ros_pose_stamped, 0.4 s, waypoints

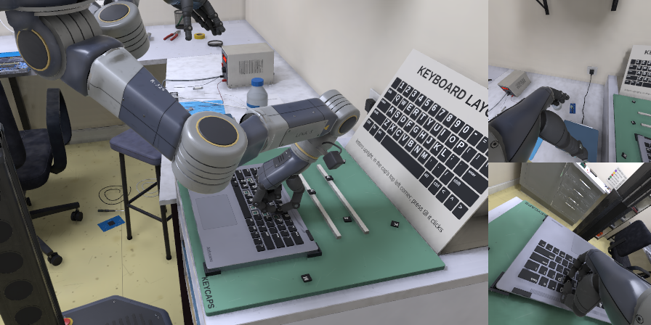R 418 -330 35, 5 -2 -100, -94 35 -5, 4, tips 19 32 107, 19 58 108, 6 44 65, -10 42 57, -21 41 52. L 452 137 283, 16 -48 -86, -91 -41 6, 96, tips 15 12 123, 21 -106 124, 4 -106 125, -13 -107 122, -28 -104 102. Base. Camera 46 -962 607, 36 77 -53, 90 -43 0
right_pose: {position: {x: 0.4181, y: -0.3303, z: 0.0348}, orientation: {x: -0.571, y: 0.820, z: -0.020, w: 0.016}}
right_gripper: {position: 0.0041}
right_thumb: {thumb_x: 0.0185, thumb_y: 0.0323, thumb_z: 0.1070}
right_index: {index_x: 0.0186, index_y: 0.0584, index_z: 0.1076}
right_middle: {middle_x: 0.0062, middle_y: 0.0445, middle_z: 0.0646}
right_ring: {ring_x: -0.0102, ring_y: 0.0422, ring_z: 0.0573}
right_little: {little_x: -0.0214, little_y: 0.0412, little_z: 0.0522}
left_pose: {position: {x: 0.4516, y: 0.1368, z: 0.2829}, orientation: {x: 0.814, y: -0.518, z: 0.204, w: 0.164}}
left_gripper: {position: 0.0960}
left_thumb: {thumb_x: 0.0150, thumb_y: 0.0120, thumb_z: 0.1231}
left_index: {index_x: 0.0211, index_y: -0.1056, index_z: 0.1242}
left_middle: {middle_x: 0.0040, middle_y: -0.1062, middle_z: 0.1253}
left_ring: {ring_x: -0.0126, ring_y: -0.1069, ring_z: 0.1215}
left_little: {little_x: -0.0282, little_y: -0.1044, little_z: 0.1022}
base: {forward: 0.0000, left: 0.0000, turn_left: 0.000}

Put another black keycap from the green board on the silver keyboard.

right_pose: {position: {x: 0.4154, y: -0.3269, z: 0.0304}, orientation: {x: -0.621, y: 0.784, z: 0.000, w: 0.001}}
right_gripper: {position: 0.0000}
right_thumb: {thumb_x: 0.0188, thumb_y: 0.0348, thumb_z: 0.1054}
right_index: {index_x: 0.0192, index_y: 0.0540, index_z: 0.1060}
right_middle: {middle_x: 0.0063, middle_y: 0.0446, middle_z: 0.0646}
right_ring: {ring_x: -0.0103, ring_y: 0.0425, ring_z: 0.0569}
right_little: {little_x: -0.0206, little_y: 0.0405, little_z: 0.0528}
left_pose: {position: {x: 0.4515, y: 0.1366, z: 0.2827}, orientation: {x: 0.814, y: -0.518, z: 0.203, w: 0.165}}
base: {forward: 0.0001, left: 0.0000, turn_left: 0.000}
